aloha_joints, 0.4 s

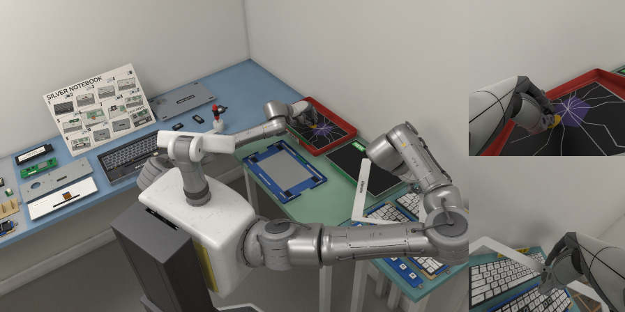R joints 78 82 -66 111 -122 105 -67, 579 -422 165, 16 -9 -98, 33 -93 14, 6, tips 17 35 123, 19 66 125, 7 49 68, -11 47 60. L joints 50 32 -40 80 24 -45 44, 860 156 36, 38 -20 -91, -90 15 -41, 5, tips 17 -41 133, 27 -60 136, 7 -63 135, -11 -47 60. Torso joints 649. Camera -398 -640 1177, 52 55 -66, 64 -76 -13
[0.870, 0.566, -0.707, 1.394, 0.423, -0.785, 0.763, 0.04, 0.017, -0.041, 0.133, 0.027, -0.060, 0.136, 0.007, -0.063, 0.135, -0.011, -0.047, 0.060, 1.369, 1.435, -1.149, 1.946, -2.123, 1.839, -1.176, 0.06, 0.017, 0.035, 0.123, 0.019, 0.066, 0.125, 0.007, 0.049, 0.068, -0.011, 0.047, 0.060, 0.649]

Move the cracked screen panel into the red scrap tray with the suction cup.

[0.675, 0.457, -0.552, 1.407, 0.004, -0.500, 0.844, 0.00, 0.018, -0.059, 0.126, 0.023, -0.046, 0.130, 0.005, -0.050, 0.129, -0.011, -0.046, 0.060, 1.369, 1.435, -1.149, 1.945, -2.122, 1.839, -1.177, 0.00, 0.018, 0.045, 0.119, 0.020, 0.057, 0.121, 0.007, 0.048, 0.068, -0.011, 0.047, 0.060, 0.649]
